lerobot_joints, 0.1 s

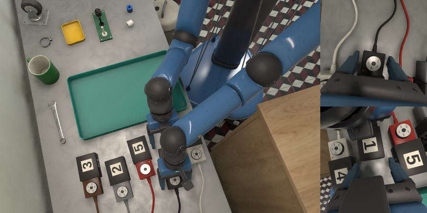R joints 1 16 109 17 -97 -27, 597 -164 42, 44 27 -85, 52 -85 0, 79. L joints -33 59 33 -24 -78 -113, 713 -93 34, 41 20 -89, 52 -85 5, 74. Torso joints 556. Camera 750 -131 916, -29 -10 -95, -33 94 0
{"right_j1.pos": 1.3, "right_j2.pos": 16.1, "right_j3.pos": 108.8, "right_j4.pos": 16.6, "right_j5.pos": -97.3, "right_j6.pos": -26.7, "right_grip.pos": 84, "left_j1.pos": -33.1, "left_j2.pos": 58.6, "left_j3.pos": 32.9, "left_j4.pos": -23.6, "left_j5.pos": -78.0, "left_j6.pos": -112.6, "left_grip.pos": 79, "t1.pos": 555.8}

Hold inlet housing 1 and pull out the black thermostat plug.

{"right_j1.pos": 1.4, "right_j2.pos": 15.6, "right_j3.pos": 109.2, "right_j4.pos": 16.8, "right_j5.pos": -96.9, "right_j6.pos": -26.8, "right_grip.pos": 84, "left_j1.pos": -33.1, "left_j2.pos": 58.7, "left_j3.pos": 32.8, "left_j4.pos": -23.6, "left_j5.pos": -78.0, "left_j6.pos": -112.6, "left_grip.pos": 36, "t1.pos": 555.8}
